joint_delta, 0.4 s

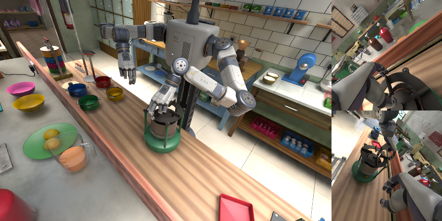R joints 86 48 -79 118 85 -62 12, 476 -78 292, 0 0 -100, 50 86 0, 22, tips 15 28 125, 24 66 126, 6 65 126, -10 40 66, -21 39 59. L joints 56 42 -52 122 39 -96 58, 532 161 244, 3 1 -100, -100 1 -3, 70, tips 15 -4 125, 24 -89 125, 7 -89 125, -10 -41 63, -22 -40 57. Torso joints 710. Base. Camera 948 474 688, -65 -42 -64, -60 79 9

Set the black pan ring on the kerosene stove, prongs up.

R501500500501499500502501t500500500i500500500m500500500r500500500l500500500 L560504558513596425488499t500499500i500501500m500500500r500501503l501501502 B500500500
